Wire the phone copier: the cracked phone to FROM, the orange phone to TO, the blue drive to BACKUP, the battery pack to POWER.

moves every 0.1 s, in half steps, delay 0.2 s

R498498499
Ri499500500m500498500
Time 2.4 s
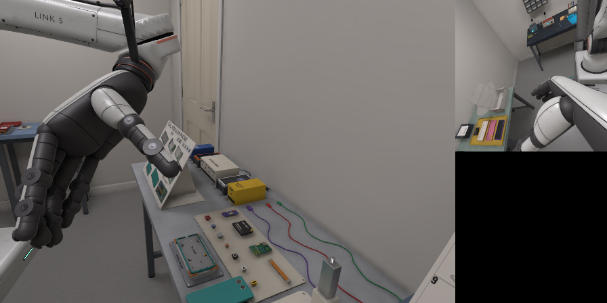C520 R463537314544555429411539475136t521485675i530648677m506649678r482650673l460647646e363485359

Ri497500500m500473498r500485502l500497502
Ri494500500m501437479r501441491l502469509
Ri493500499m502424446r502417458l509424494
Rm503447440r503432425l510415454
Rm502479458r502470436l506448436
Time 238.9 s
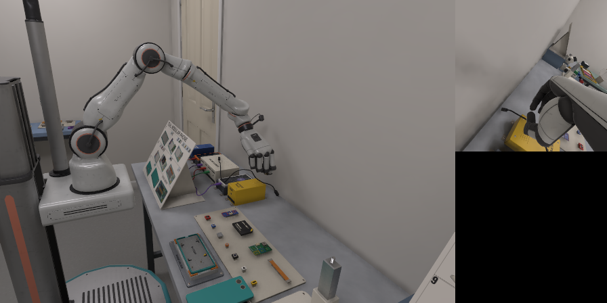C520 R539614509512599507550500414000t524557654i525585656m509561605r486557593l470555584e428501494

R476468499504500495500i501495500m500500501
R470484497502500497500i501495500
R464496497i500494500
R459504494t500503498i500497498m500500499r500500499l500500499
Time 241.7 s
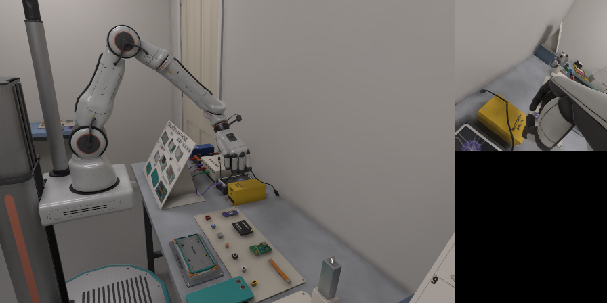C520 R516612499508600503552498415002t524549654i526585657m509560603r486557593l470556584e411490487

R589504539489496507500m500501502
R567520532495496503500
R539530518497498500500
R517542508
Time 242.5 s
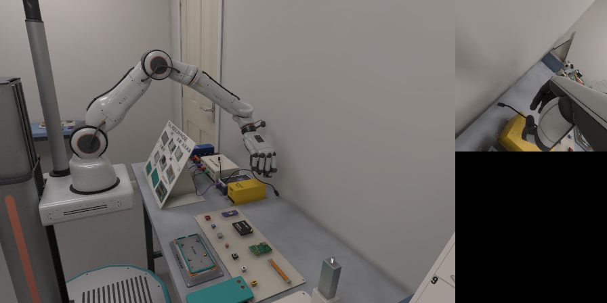C520 R539620508499600494555496416005t525548655i525586657m509562605r486557594l470556585e434507498

R498530499
R498516499
hold
hold
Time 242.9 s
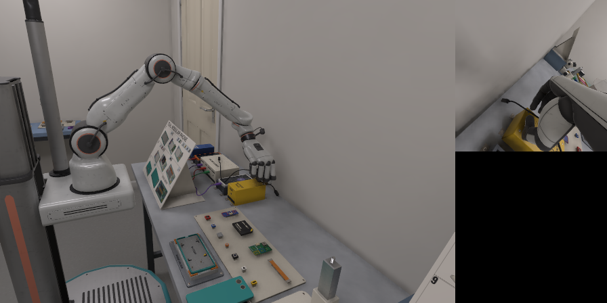C520 R539628508500600494555495416005t525548655i525586657m509562605r486557594l470556585e437511499

Rt500503500i500498500
Rt500505500i501496500
Ri501495500
Rt500503500i501495500
Rt500503500i500495500
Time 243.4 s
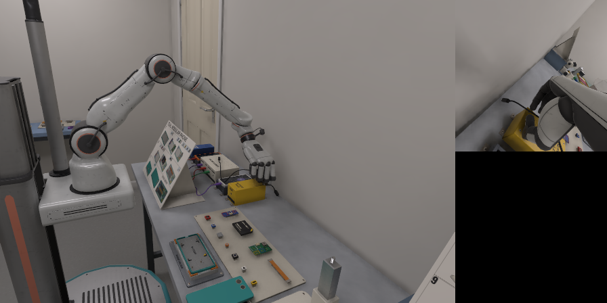C520 R539628508500600494555495416001t525551655i525585657m509562605r486557594l470556585e437511499

Ri500495500
Rt500503500i500495500
Rt500504500i501495500
Rt500504500i501495500
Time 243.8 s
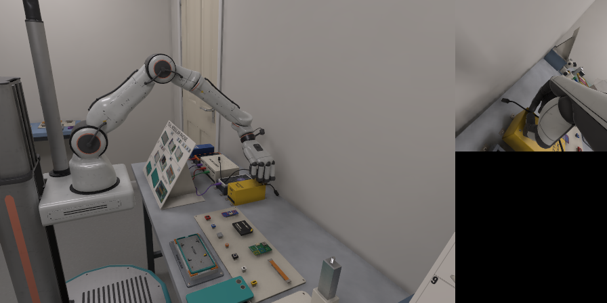C520 R539628508500600494555495416000t525554655i526579657m509562605r486557594l470556585e437511499

Rt500505500i501494499
Rt500502498i500497498
Rt500505497i500494497m500500497r500500497l500500498
Rt501508495i501491495m500499495r500500496l501500496
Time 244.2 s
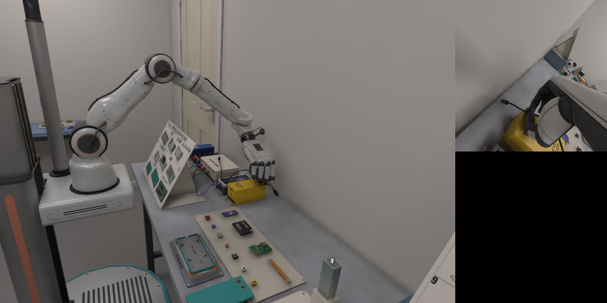C520 R539628508500600494555495416000t524556656i527576658m509562605r486557594l470556585e437511499

Rt501509496r500500496
Rm500500495r500500496l501501496
Rm500500495r500500496l501501496
Rr500501496
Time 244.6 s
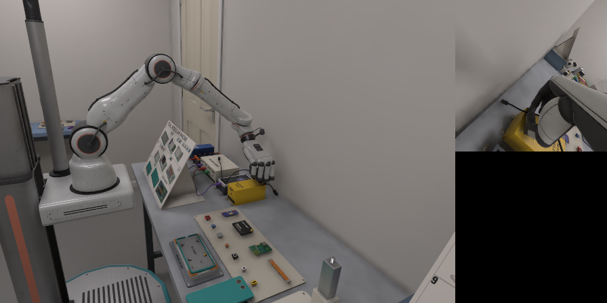C520 R539628508500600494555495416000t525557654i527574657m509561601r486557590l470556581e437511499

Rm500500496r500501496l500501497
Rm500500496r500501496l500501497
Rm500500496r500501496l500501497
R498496499m500501496r499501496l500501497
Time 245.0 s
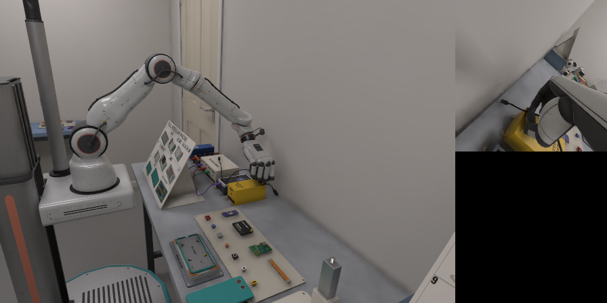C520 R539628508500600494555495416000t525558654i527574657m509561596r486558585l470557577e437511499

R498488499502500497500r499501497
R496478499505500494500m500502498r499502498l500501498
R496462499506500492500m500502498
R494450501507500491500r500502499
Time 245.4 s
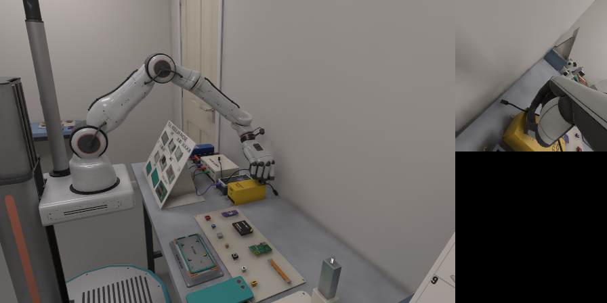C520 R539627508501600495555495416000t524558654i527574657m509562591r486559581l469558573e436510499

R492438501509502489500
R490434500510502490500
R486432502511504489500
R483438502513504487500
